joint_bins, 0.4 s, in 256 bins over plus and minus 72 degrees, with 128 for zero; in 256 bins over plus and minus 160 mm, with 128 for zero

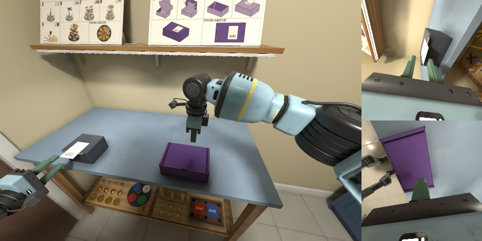R joints 129 13 -87 73 94 -95 -19, 589 -51 139, 0 0 -100, 98 -19 0, 0. L joints 149 99 -147 122 -56 -32 40, 518 455 89, 99 -7 -9, -9 2 -100, 31. Torso joints 309. Base. Camera 233 0 468, 83 0 -56, 0 -100 0

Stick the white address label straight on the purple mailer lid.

128 128 128 128 128 128 128 0 122 111 127 122 131 115 136 7 128 128 128 128
